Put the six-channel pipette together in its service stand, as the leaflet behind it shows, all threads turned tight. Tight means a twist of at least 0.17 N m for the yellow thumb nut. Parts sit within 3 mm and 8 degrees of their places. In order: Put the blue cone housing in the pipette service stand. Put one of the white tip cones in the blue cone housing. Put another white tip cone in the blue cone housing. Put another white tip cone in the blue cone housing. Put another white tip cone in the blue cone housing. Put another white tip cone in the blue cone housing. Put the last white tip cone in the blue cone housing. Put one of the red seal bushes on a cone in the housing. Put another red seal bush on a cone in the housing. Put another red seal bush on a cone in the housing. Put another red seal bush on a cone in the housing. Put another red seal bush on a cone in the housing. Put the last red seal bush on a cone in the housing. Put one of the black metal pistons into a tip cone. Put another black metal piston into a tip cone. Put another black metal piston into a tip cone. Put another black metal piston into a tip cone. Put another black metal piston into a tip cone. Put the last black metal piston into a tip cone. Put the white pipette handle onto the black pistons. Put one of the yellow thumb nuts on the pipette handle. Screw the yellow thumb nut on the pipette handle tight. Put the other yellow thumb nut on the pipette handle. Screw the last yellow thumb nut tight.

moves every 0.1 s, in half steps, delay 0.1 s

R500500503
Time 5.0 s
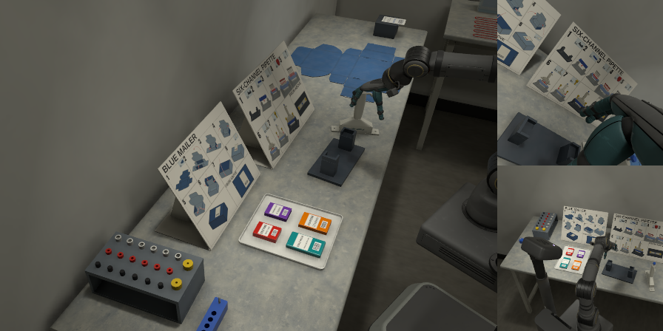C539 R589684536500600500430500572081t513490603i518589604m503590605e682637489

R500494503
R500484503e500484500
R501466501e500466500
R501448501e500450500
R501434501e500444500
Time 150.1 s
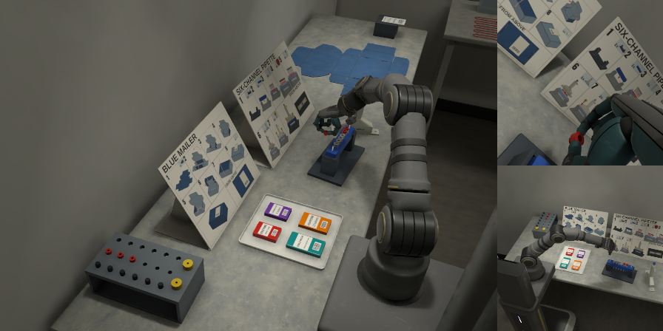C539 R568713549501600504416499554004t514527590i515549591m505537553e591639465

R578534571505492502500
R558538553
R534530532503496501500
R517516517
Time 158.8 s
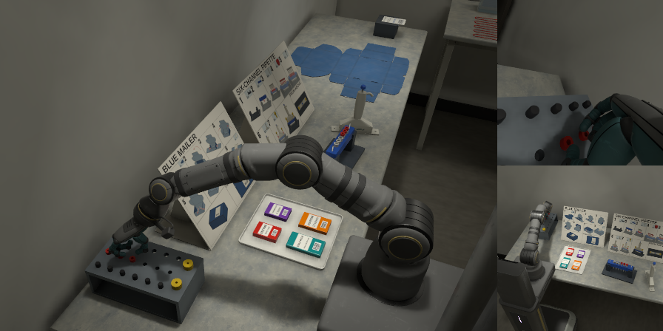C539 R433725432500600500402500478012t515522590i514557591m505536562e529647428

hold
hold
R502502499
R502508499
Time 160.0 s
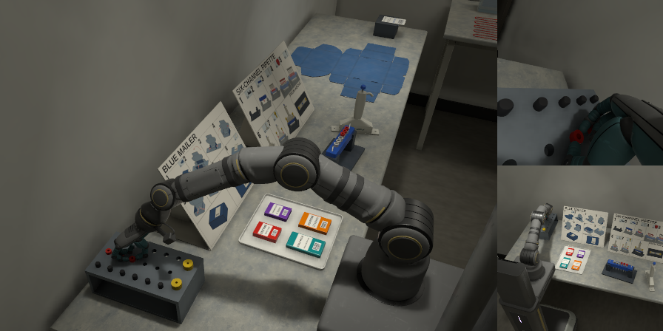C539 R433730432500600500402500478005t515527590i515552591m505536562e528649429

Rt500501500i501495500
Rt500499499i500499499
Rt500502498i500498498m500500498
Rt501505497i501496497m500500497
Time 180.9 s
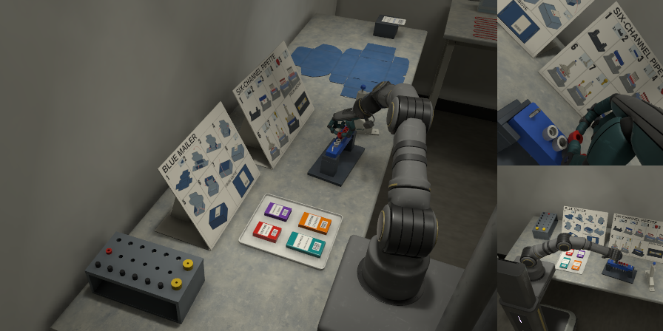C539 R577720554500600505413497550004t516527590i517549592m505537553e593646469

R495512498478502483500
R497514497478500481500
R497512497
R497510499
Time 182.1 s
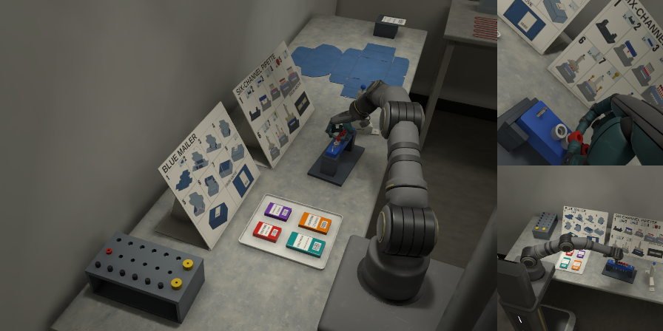C539 R577724554501600498413502550004t516527590i517548591m505537553e593650471

R501502497507500512500
R499502498
hold
hold
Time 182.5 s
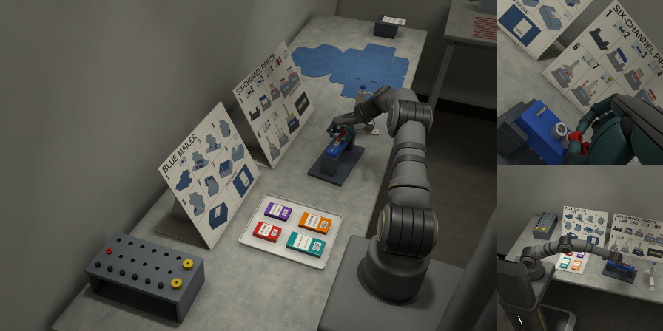C539 R577724554494600502414494550004t516527590i517548591m505537553e595650470

R497498499
R498484501
R498470501
R498470501
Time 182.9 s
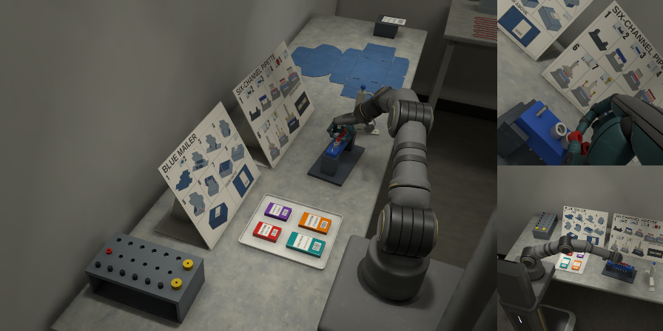C539 R577723554494600502414494550004t516527590i517548591m505537553e595649470

hold
hold
hold
hold
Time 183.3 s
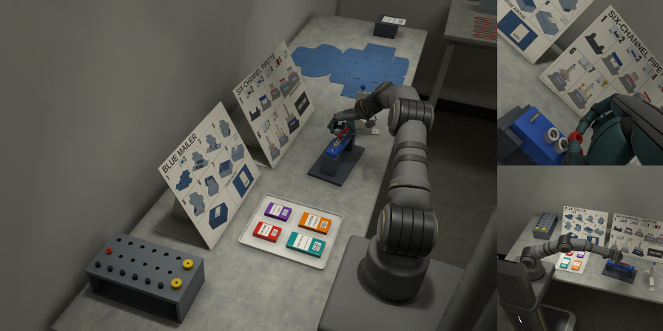C539 R577720554494600502414494550004t516527590i517548591m505537553e595648470

R500500500499500498500
R497504499496500489500
R497508499491500478500
R495510498488500468500
R495512498487500466500
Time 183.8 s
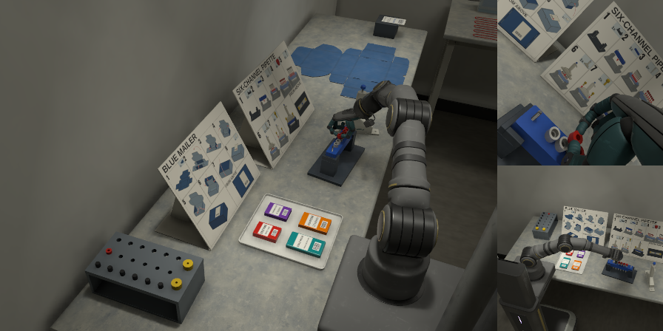C539 R577721554501600499413501550004t516527590i517548591m505537553e592648470

R497512499491500476500
R497510499
R496508501498500494500
R493504503
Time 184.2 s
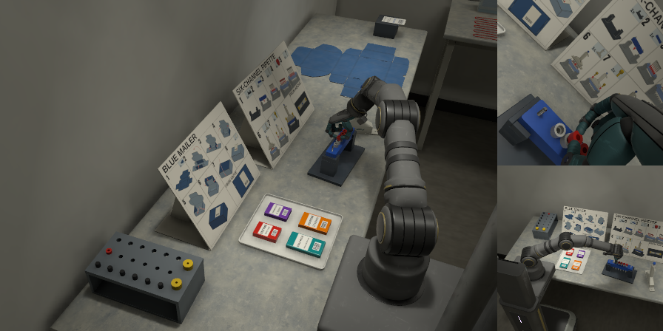C539 R577723553513599494414514550004t516527590i517548591m505537553e588649471

R494504502504500505500
R497502499508500510500
R503502497512500519500
R505502496515500522500
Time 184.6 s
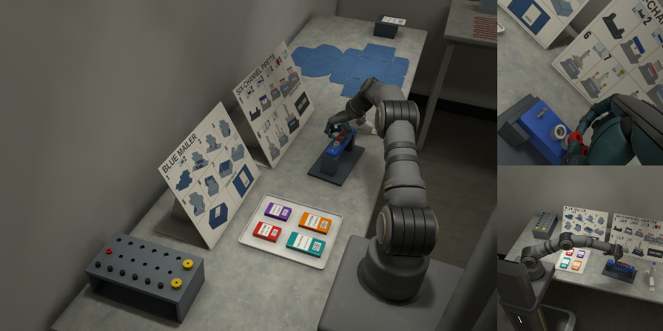C539 R576723554510599496414511550004t516527590i517548591m505537553e589649471

R504504499513500523500
R502502499512500519500
hold
hold
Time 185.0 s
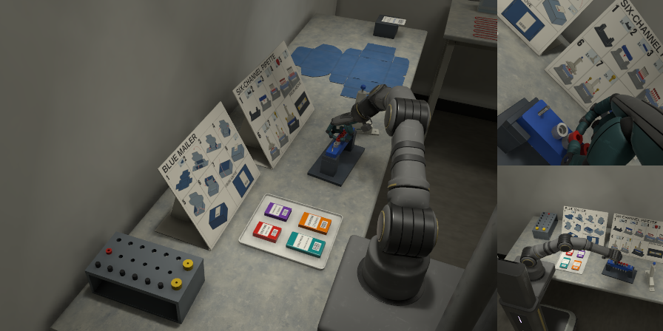C539 R577724554499600503414497550004t516527590i517548591m505537553e594648470

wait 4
R499500498
R499502498
hold
hold
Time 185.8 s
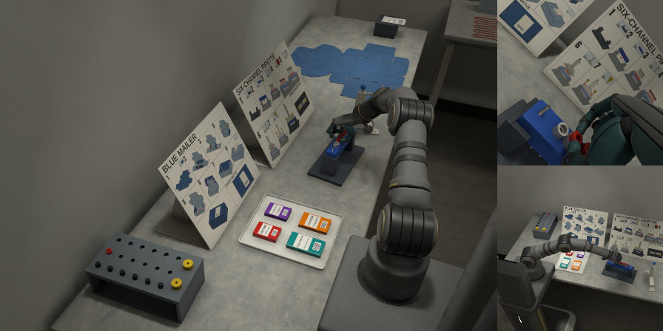C539 R577724553497600504414495550004t516527590i517548591m505537553e595648469

hold
Rt501505498i500495497
Rt501502499i500498499
Rt500499500i500501500
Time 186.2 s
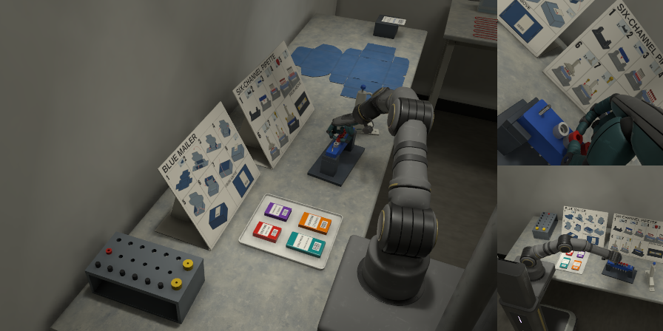C539 R577724553497600504414496550004t516527590i516549591m505537553e595648470

Rt500498500
Rt499498500i500502500
R500496500t499497500i500502500
R498484501t499495500i500507500m500500501
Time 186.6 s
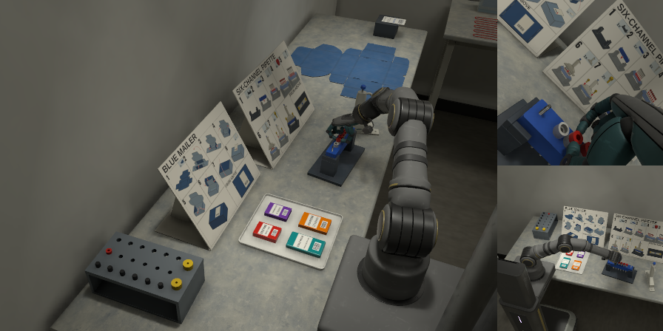C539 R577724553497600504414496550008t515524590i516551591m505537553e595648470

R495468498t499497500i499506500m500499505
R478452483t499499500i498504500m500498506
R461442465498498501500m500499506
R436442443497498499500t500501500m500500505
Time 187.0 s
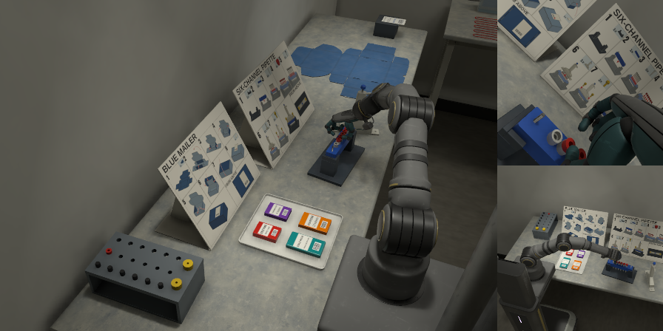C539 R574718551497600504414495550012t514521590i515556591m505536559e593643467

R417448427497496497500
R401458414496496495500
R396466407493496494500
R395472403493496494500
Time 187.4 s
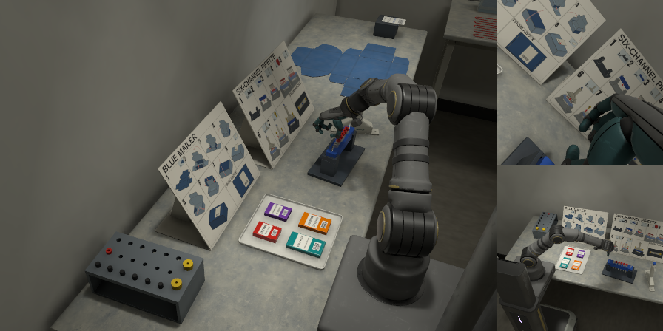C539 R560711538499600502413498549012t515522590i515556591m505536562e588630457

R395476403493496494500
R397478402493498494500
R397480402493498494500
R397482402493496494500
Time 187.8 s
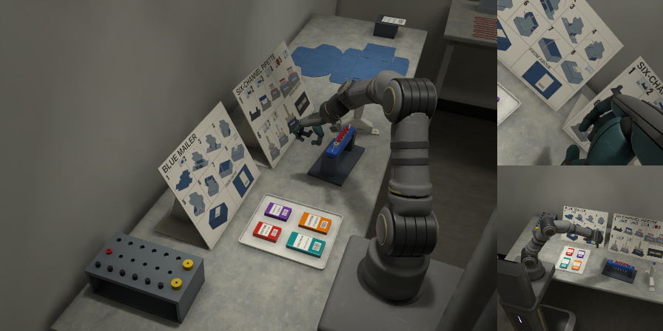C539 R544707522503600499412503547012t515522590i515556591m505536562e582622446

R397484402493496494500
R395486403493496494500
R395486403494496496500
R395486405
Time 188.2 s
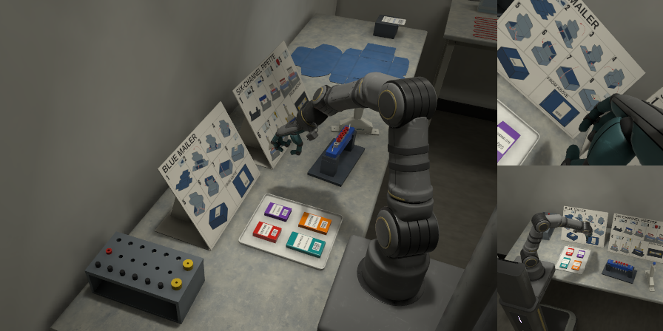C539 R527704506506600496411507545012t515522590i515556591m505536562e577618437

R395488405495496498500
R394490406
R393492404
R392492406498496501500
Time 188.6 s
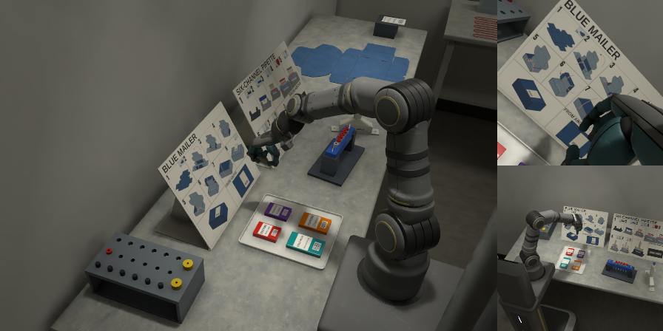C539 R510703491507600494411509544012t515522590i515556591m505536562e574616431

R392492406
R392494408499496503500
R391494409500498504500
R389496410500498506500
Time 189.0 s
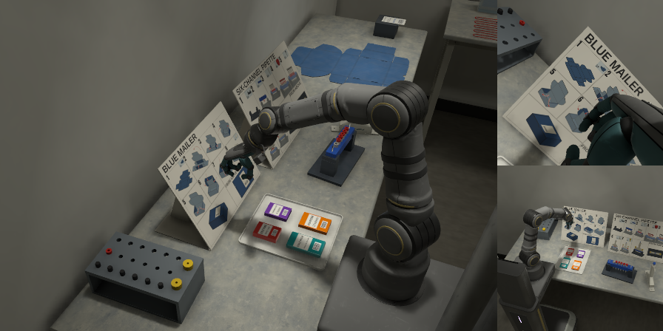C539 R493702475507600494410509542012t515522590i515556591m505536562e569616428

R389498411500498506500
R388500412498496507500
R386500413499496509500
R385502417502496510500
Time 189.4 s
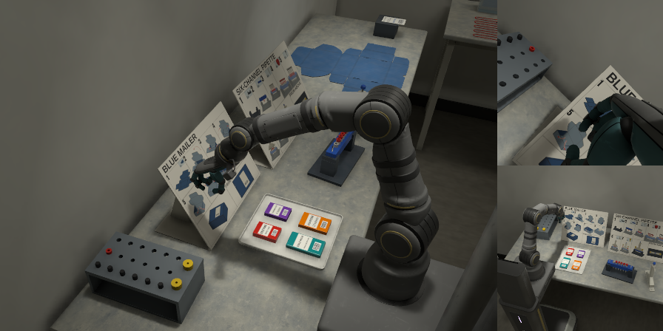C539 R474702461504600494409506540012t515522590i515556591m505536562e561618426

R384506420502498510500
R381514428502498510500
R376522438502498510500
R372530450502498510500
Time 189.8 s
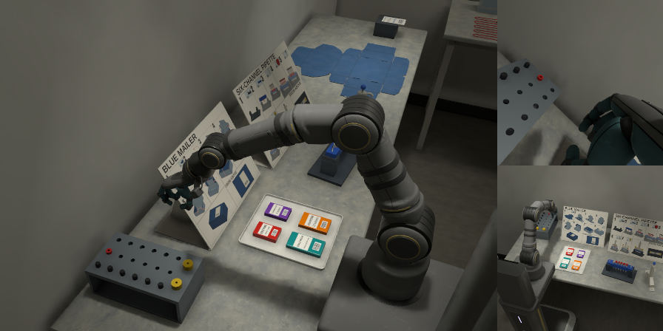C539 R455703448499600494408501539012t515522590i515556591m505536562e549624424

R371538459502498510500
R373548465501498508500
R375556470501496508500
R385564473
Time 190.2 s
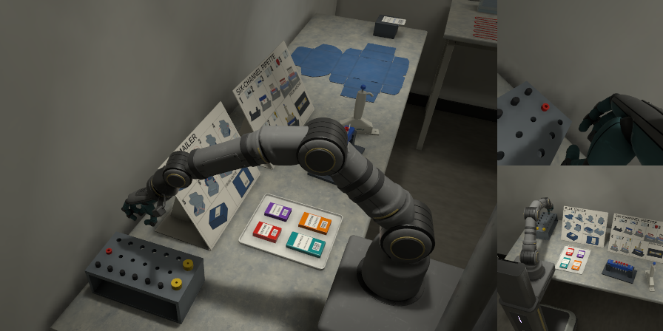C539 R434710442495600495407497538012t515522590i515556591m505536562e534638422

R397568477500498506500
R420570481
R444568487
R467548493
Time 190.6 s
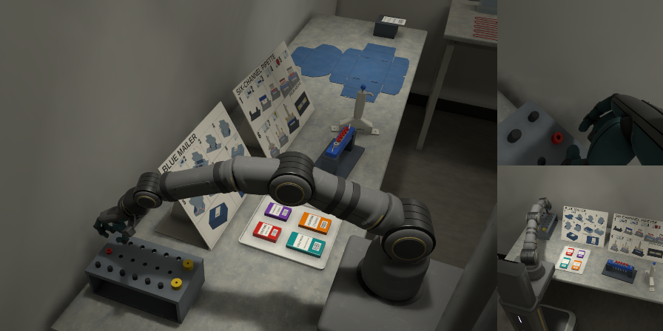C539 R419721438493600495407495537012t515522590i515556591m505536562e523657421

R485526499
hold
hold
hold
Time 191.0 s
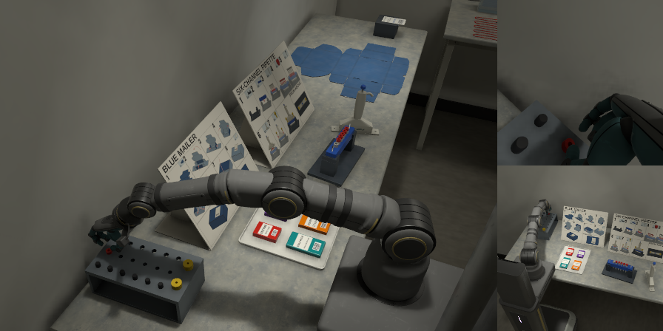C539 R417725437492600495407494537012t515522590i515556591m505536562e522662421

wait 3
R503498503
hold
hold
R501498502
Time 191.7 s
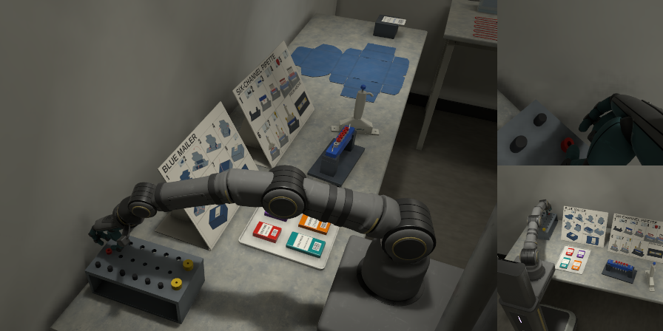C539 R417725438492600495407494537012t515522590i515556591m505536562e522661421

R501498502
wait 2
R503502501501498502500
R502508499
R502516499
R502524499
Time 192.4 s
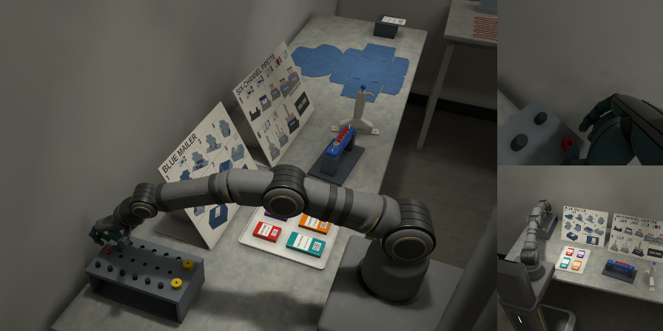C539 R417726437491600495407493536012t515522590i515556591m505536562e522661421

R501524502
R501518502t500503500i500497500
R501510502t500505500i500495500
hold
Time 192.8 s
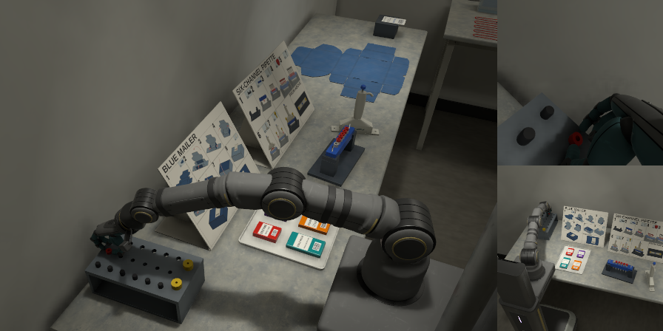C539 R417729437491600495407493536009t515524590i515554592m505536562e522663421

Ri501495500
Rt500502500i501495500
Ri501495500
Rt500499500i500499499
